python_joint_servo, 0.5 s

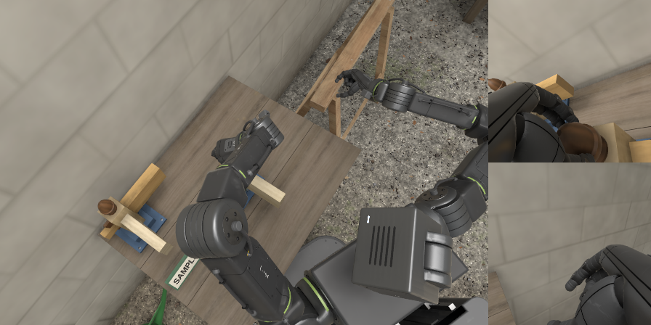R joints 31 79 -28 128 46 -54 95, 521 -291 237, 42 49 -77, 85 -51 14, 23, tips 12 15 104, 13 64 105, 6 37 62, -8 33 55, -18 33 50. L joints 143 12 -137 108 105 -74 125, 495 116 272, 0 1 -100, -62 -79 -1, 32, tips 16 -17 105, 20 -61 105, 5 -61 105, -8 -35 48, -18 -34 44. Torso joints 677. Base. Camera 142 232 1147, 33 -15 -93, -53 -85 -6
right.servo_j([0.546, 1.387, -0.487, 2.228, 0.802, -0.934, 1.660])
right.gripper.move(0.023)
right.move_thumb(0.012, 0.015, 0.104)
right.move_index(0.013, 0.064, 0.105)
right.move_middle(0.006, 0.037, 0.062)
right.move_ring(-0.008, 0.033, 0.055)
right.move_little(-0.018, 0.033, 0.050)
left.servo_j([2.501, 0.201, -2.386, 1.879, 1.825, -1.299, 2.173])
left.gripper.move(0.032)
left.move_thumb(0.016, -0.017, 0.105)
left.move_index(0.020, -0.061, 0.105)
left.move_middle(0.005, -0.061, 0.105)
left.move_ring(-0.008, -0.035, 0.048)
left.move_little(-0.018, -0.034, 0.044)
torso.move(0.677)
base.move(0.000, 0.000, 0.000)

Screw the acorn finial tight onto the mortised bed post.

right.servo_j([0.548, 1.385, -0.487, 2.230, 0.801, -0.938, 1.661])
right.move_thumb(0.012, 0.015, 0.105)
right.move_little(-0.018, 0.033, 0.049)
left.servo_j([2.495, 0.212, -2.375, 1.882, 1.816, -1.311, 2.176])
left.gripper.move(0.016)
left.move_thumb(0.013, -0.040, 0.098)
left.move_index(0.019, -0.050, 0.102)
left.move_middle(0.005, -0.050, 0.101)
left.move_ring(-0.009, -0.036, 0.047)
left.move_little(-0.018, -0.035, 0.043)
